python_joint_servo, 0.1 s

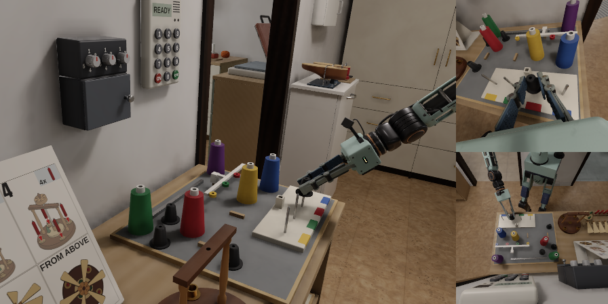R joints -107 -64 -130 121 -134 -10 -137, 520 -40 96, 54 56 -63, 72 -70 0, 29. Torso joints 369. Base. Camera 4 717 499, 69 -63 -35, -65 -76 8
arm.servo_j([-1.864, -1.112, -2.271, 2.119, -2.333, -0.181, -2.389])
arm.gripper.move(0.029)
torso.move(0.369)
base.move(0.000, 0.000, 0.000)

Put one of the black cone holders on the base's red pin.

arm.servo_j([-1.864, -1.185, -2.282, 2.098, -2.352, -0.145, -2.424])
arm.gripper.move(0.018)
